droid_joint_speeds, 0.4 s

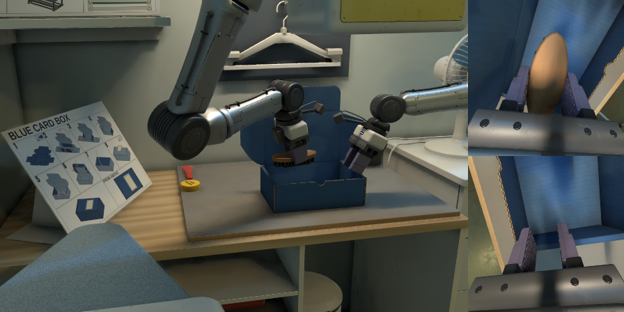R joints 4 46 -67 125 26 -55 -12, 198 -108 114, 8 46 -88, 99 -16 0, 31. L joints 8 27 -62 122 18 -83 -22, 260 35 145, 15 -27 -95, -99 -3 -15, 44. Torso joints 540. Base. Camera -768 541 479, 91 -29 -28, -31 -95 -2

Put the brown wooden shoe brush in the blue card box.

[0.00, 0.00, 0.00, 0.00, 0.00, 0.00, 0.00, 0.66, 0.17, -0.40, -0.23, -0.60, -0.02, 0.20, -0.30, 0.70, 0.000, 0.000, 0.000, 0.000]
